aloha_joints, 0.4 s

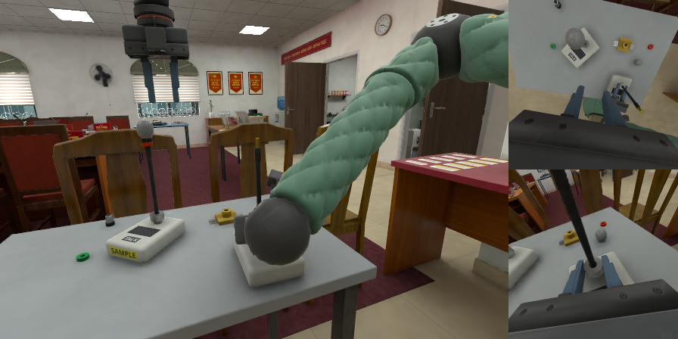R joints 107 6 -120 122 38 -100 -47, 668 107 67, 89 -16 -43, -17 -99 0, 31. L joints 128 49 -112 102 115 -93 49, 740 278 343, 0 0 -100, 0 -100 0, 34. Torso joints 499. Camera 205 248 316, 93 -27 -25, -28 -96 -3
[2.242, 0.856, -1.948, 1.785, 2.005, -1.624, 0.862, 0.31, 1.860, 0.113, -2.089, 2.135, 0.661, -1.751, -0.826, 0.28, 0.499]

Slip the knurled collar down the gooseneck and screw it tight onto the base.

[2.242, 0.856, -1.948, 1.785, 2.005, -1.624, 0.861, 0.31, 1.865, 0.119, -2.094, 2.146, 0.651, -1.740, -0.832, 0.42, 0.499]
